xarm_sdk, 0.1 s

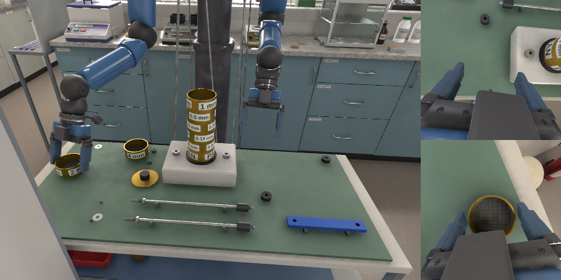R 489 -355 37, 41 -9 -91, -20 -98 0, 94. L 351 200 122, 57 -4 -82, -6 -100 0, 94. Base. Camera 1058 124 547, -83 -9 -56, -12 99 2
right.set_servo_cartesian([488.8, -355.5, 37.1, 179.7, -24.8, -11.3])
right.set_gripper_position(850)
left.set_servo_cartesian([351.3, 199.6, 121.8, 179.7, -34.8, -3.3])
left.set_gripper_position(850)
base.move(0.0, 0.0, 0.0)

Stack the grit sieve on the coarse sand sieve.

right.set_servo_cartesian([488.6, -355.4, 33.8, 179.7, -24.8, -11.3])
right.set_gripper_position(488)
left.set_servo_cartesian([351.1, 199.6, 121.8, 179.7, -34.9, -3.3])
base.move(0.1, 0.0, 0.0)
